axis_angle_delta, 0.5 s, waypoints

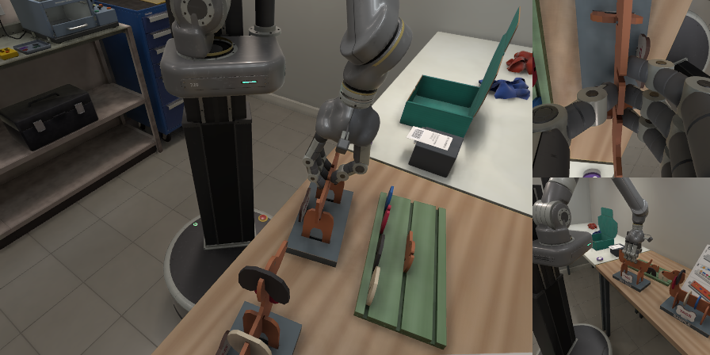R 372 244 1025, -5 -10 -99, -46 -88 11, 0, tips 0 -13 175, 30 10 177, 0 9 178, -30 9 178. Base. Camera 866 41 1465, -74 10 -66, 13 99 1

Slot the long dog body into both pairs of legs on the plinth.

position: 0.0 0.0 -2.6; rotation: 0.90 -0.41 0.18 0.1; gripper: 0.0; thumb: 0.0 3.0 -1.7; index: 0.0 -1.4 -0.7; middle: 0.0 -1.7 -0.8; ring: 0.0 -1.6 -0.8
base: 0.0 0.0 0.0
